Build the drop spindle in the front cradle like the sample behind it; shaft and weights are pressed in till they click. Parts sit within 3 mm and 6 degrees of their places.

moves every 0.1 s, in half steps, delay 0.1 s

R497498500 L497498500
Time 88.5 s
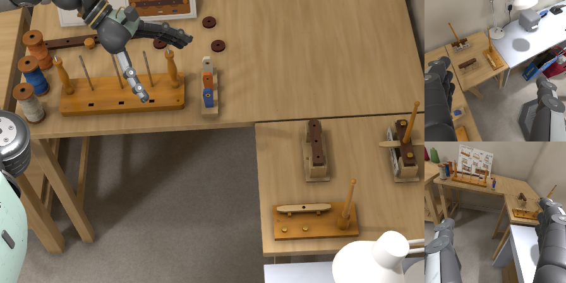C557 R450802332508520598595469498126t500425645i523574647m500574647r477574647e375809237 L452762467571560463448509415126t500576645i523426647m500426647r477426647e324738490

Li500498499r500498499
Li500490495r500490495
Li500486493r500486493
Li500480489r500480489
Li500484491r500484491
Li500487491r500487491
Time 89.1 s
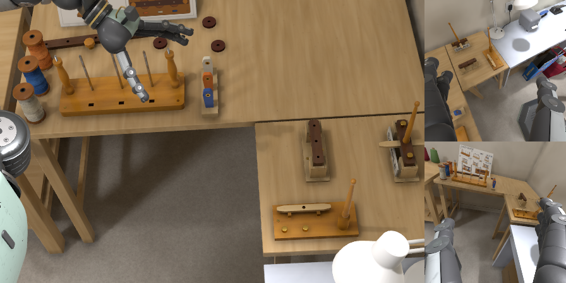C557 R450802332508520598595470498126t500425645i523574647m500574647r477574647e375809237 L452762467571560463448508415126t500576645i523409638m500426647r477409638e324737490

Li500491492r500491492
hold
hold
L503500497496496502500t500496500m500504500e508510509
L512500495489490504500t500493500m500508500e518516519
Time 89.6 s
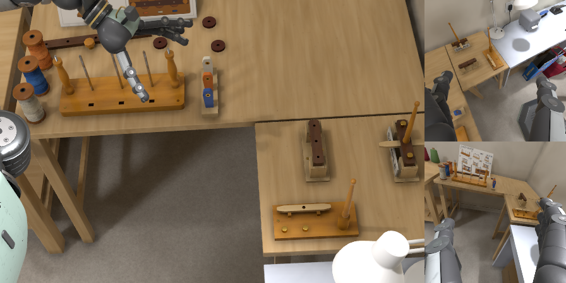C557 R450802332508520598595470498126t500425645i523574647m500574647r477574647e375809237 L452762467571560463448508415126t500576645i523398629m500426647r477398629e324737490

L529502491477480511500t500490500m500510500
L546504487462468519500t500489500m500510500
L561510479446456525500t500490500m500510500
R498500499 L570514471436448527500t500492500m500511500
L572516467432446528500t500494500m500511500
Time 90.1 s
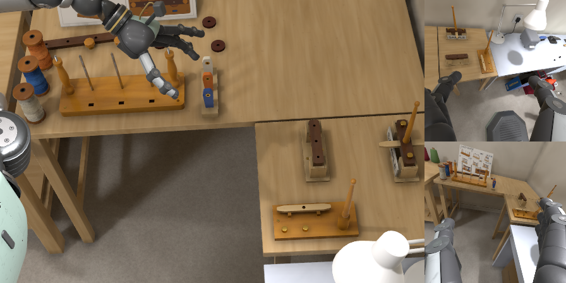C557 R450802332508520598595470498126t500425645i523574647m500574647r477574647e375809237 L464763463572559463476471408103t500562646i523398629m500441647r477398629e335739498

L567518466430448529500t500494500m500511500
L564520463427448529500t500494499m500511500
L563522462427448529500t500493499m500511500
L557524462427450529500t500492499m500512500
L554528463424450529500t500492500m500512500
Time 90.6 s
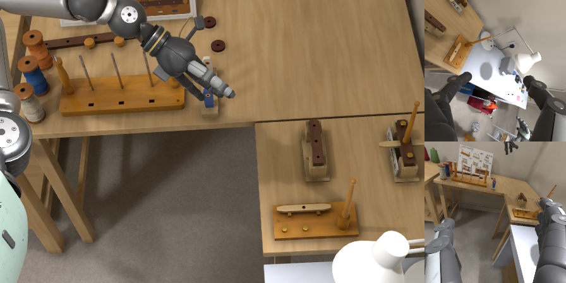C557 R450802332508520598595470498126t500425645i523574647m500574647r477574647e375809236 L482769453574554460529420447079t500553645i523398629m500457647r477398629e357743507

L550528464425452530500t500491500m500512500
L546528466427454529500t500491500m500512500
L543530466425454530500t500491500m500512500
L540532466424454529500t500491500m500506500
L536534468425456530500t500490500m500506500
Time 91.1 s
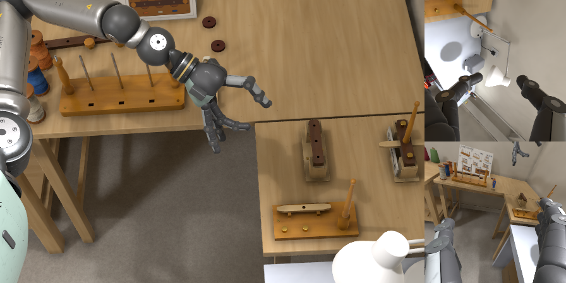C557 R450802332508520598595470498126t500425645i523574647m500574647r477574647e374809236 L496777444578547458560425527050t500542645i523398629m500474647r477398629e373750511

L532534470425458530500t500489500
L529536473425458530500t500488500
L528538477423456530500t500488500
L524538479423456530500t500495499i500500501m500510497r500500501
L523538480423458530500t500482494i500502502m500529487r500502502
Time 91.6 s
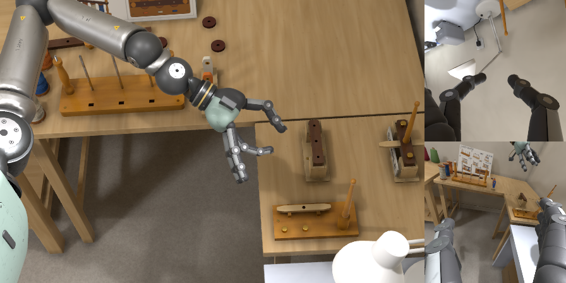C557 R450802332508520598595470498126t500425645i523574647m500574647r477574647e374809236 L506787437581541459551485585031t500527645i523398629m500479647r477398629e384755511

L520540480423458530500t500498500i500500501m500499500r500500501
L517542483423458530500t500495499i500501501m500500501r500501501
L515544486423458530500t500503502i500499499m500483506r500499499
L512544489424458529500
L509548492422456528500
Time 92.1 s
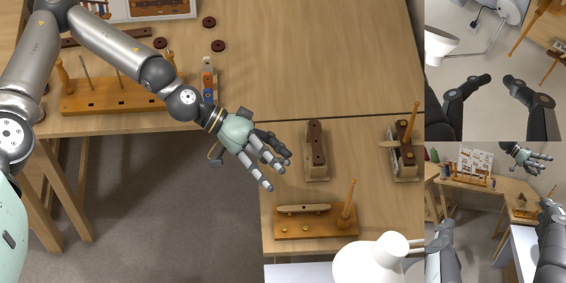C557 R450802332508520598595470498126t500425645i523574647m500574647r477574647e374809236 L512799432585537463509559580020t500521644i523398630m500484646r477398630e392760510

L507548495422456528500m500497501
L504550498424456526500
L503550500424456526500
L499554502424456526500
L496554502422454525500
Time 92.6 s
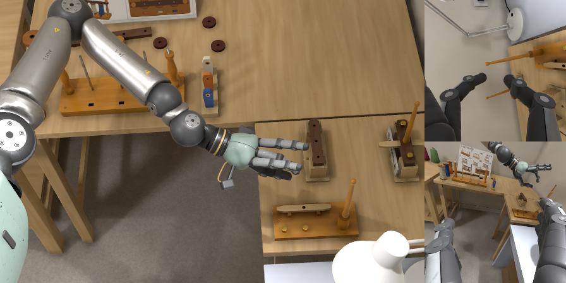C557 R450802332508520598595470498126t500425645i523574647m500574647r477574647e374809236 L514812432589537472466593516026t500522645i523398629m500479647r477398629e399766508

L493556505426452523500
L489558506425450522500
L486560509425448522500e521520492
L482562511425448522500
L481562513426446517500
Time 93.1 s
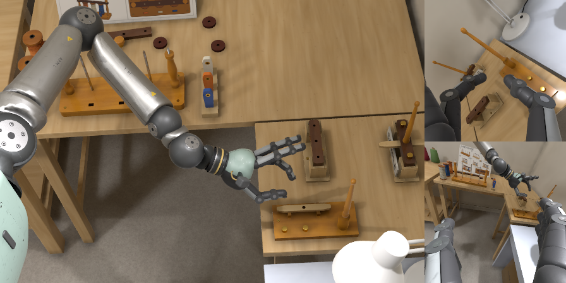C557 R450802332508520598595470498126t500425645i523574647m500574647r477574647e374809236 L512829434589542485458566438026t500522645i523398629m500479647r477398629e403772506

L475572513429444517500
L477574514434446514500
L480578514441452512500
L488572511457462510500
L496564507472474507500
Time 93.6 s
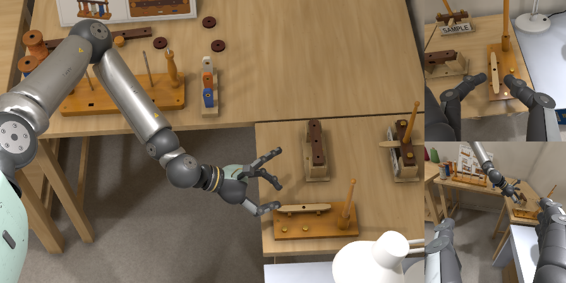C557 R450802332508520598595470498126t500425645i523574647m500574647r477574647e374809236 L507849438586551498492510401026t500522645i523398629m500479647r477398629e407779504

L500546503485486502500
L503530500
L503514500
L500504500
hold
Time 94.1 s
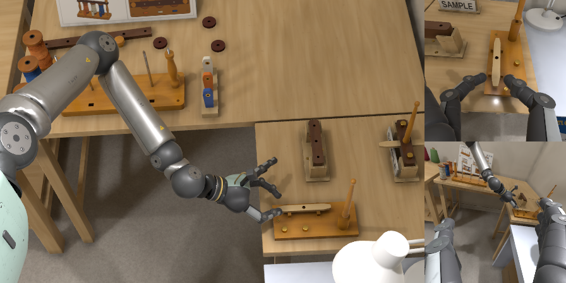C557 R450802332508520598595470498126t500425645i523574647m500574647r477574647e374809236 L508859439585553501501500400026t500522645i523398629m500479647r477398629e409786501

hold
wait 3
L497494500
hold
hold
L498500499
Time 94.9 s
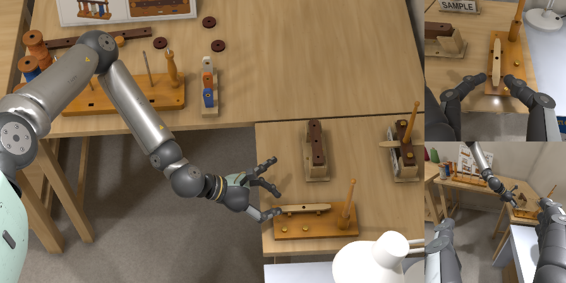C557 R450802332508520598595470498126t500425645i523574647m500574647r477574647e374809236 L508858439585553501501500400026t500522645i523398629m500479647r477398629e409786501

L507510498
L514522496
L514524496
L510522495
L507520498
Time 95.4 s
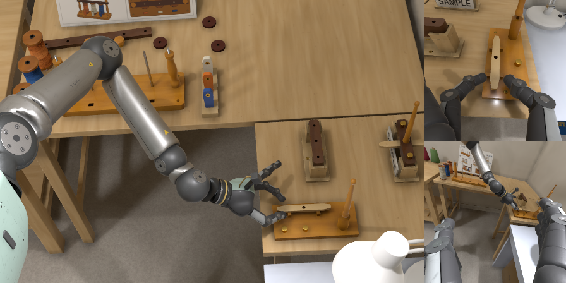C557 R450802332508520598595470498126t500425645i523574647m500574647r477574647e374809236 L511863439585553501501500400026t500522645i523398629m500479647r477398629e411789499

L506518500t500499501m500502500
L502512501t500496501m500506500
L500506500t500495500
Lt500494500m500506500
Lt500494500m500506500
